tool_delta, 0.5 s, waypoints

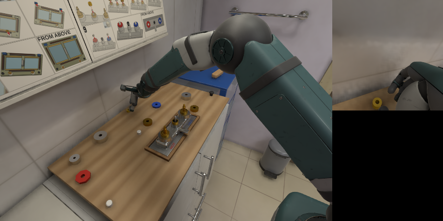R -174 467 644, -42 90 -6, -14 0 99, 16, tips 17 25 106, 17 69 107, 7 44 74. Base. Camera 553, -1 61 80, 100 2 0

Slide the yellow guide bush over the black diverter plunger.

R503505535500501499501t500500500i500500500m500500499 B500500500
